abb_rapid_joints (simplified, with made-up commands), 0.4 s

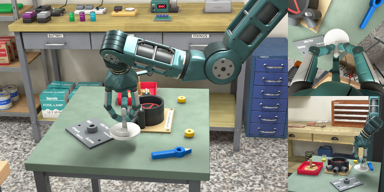R joints -29 29 80 -42 -105 -100, 512 157 961, 1 0 -100, -44 90 0, 9, tips 0 -11 152, 12 7 152, -11 6 152. Torso joints 789. Base. Camera -54 965 1485, 47 -77 -43, -86 -50 -4
MoveAbsJ [-28.9,29.0,79.6,-41.8,-105.4,-99.8], v10, fine, tool0;
g_MoveTo 8.6;
Set_thumb [0.0,-11.1,151.7];
Set_index [12.4,7.2,151.8];
Set_middle [-10.7,6.2,151.8];
Set_torso [788.6];
Set_base [0.0,0.0,0.0];

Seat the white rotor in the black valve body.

MoveAbsJ [-23.1,26.1,97.1,-38.6,-103.7,-125.4], v200, fine, tool0;
g_MoveTo 10.3;
Set_thumb [0.0,9.2,139.7];
Set_index [-12.7,-7.3,133.7];
Set_middle [14.3,-7.8,133.8];
